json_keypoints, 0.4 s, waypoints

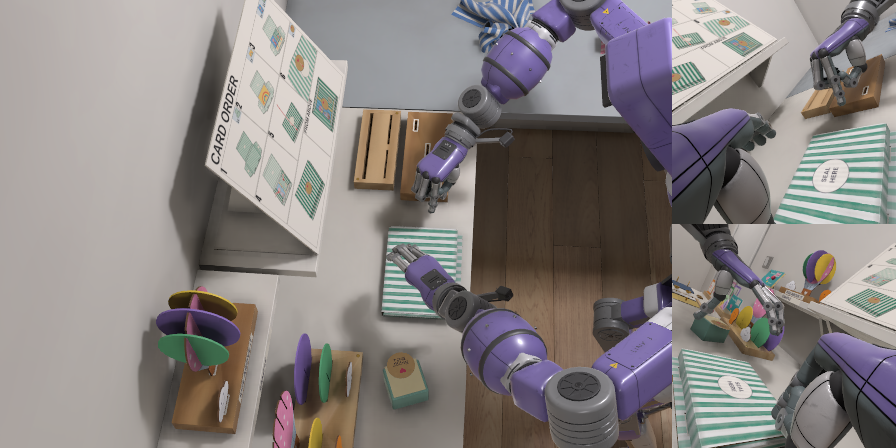R 531 -116 76, 20 47 -86, 56 66 49, 0, tips 21 44 80, 17 47 124, 6 44 74, -10 40 66. L 534 72 96, 19 -26 -95, -61 72 -32, 96, tips 15 29 113, 21 -122 114, 4 -123 115, -13 -123 111. Base. Camera 475 878 1596, 14 -52 -84, -99 -11 -9
{"right": {"points": [507.4, -172.5, 179.2, 525.7, -122.7, 71.1, 537.0, -109.4, 81.0], "thumb": [21.4, 44.1, 80.2], "index": [17.4, 47.1, 124.3], "middle": [5.8, 43.8, 74.4], "ring": [-10.1, 40.3, 66.3]}, "left": {"points": [511.7, 103.0, 209.8, 498.8, 114.1, 77.6, 569.7, 30.0, 114.5], "thumb": [15.3, 29.2, 112.5], "index": [21.0, -121.9, 113.6], "middle": [4.1, -122.7, 114.7], "ring": [-12.6, -123.1, 111.2]}, "base": [0.0, 0.0, 0.000]}

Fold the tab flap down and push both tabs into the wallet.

{"right": {"points": [501.6, -173.6, 167.1, 527.5, -123.7, 60.6, 542.4, -114.6, 70.3], "thumb": [21.0, 44.0, 79.5], "index": [17.2, 47.8, 124.8], "middle": [5.8, 43.8, 74.3], "ring": [-10.1, 40.3, 66.2]}, "left": {"points": [520.2, 105.2, 199.0, 512.7, 113.3, 66.2, 562.3, 17.2, 108.2], "thumb": [15.2, 29.2, 112.5], "middle": [4.4, -122.4, 115.2], "ring": [-12.6, -123.2, 111.1]}, "base": [0.0, 0.1, 0.000]}
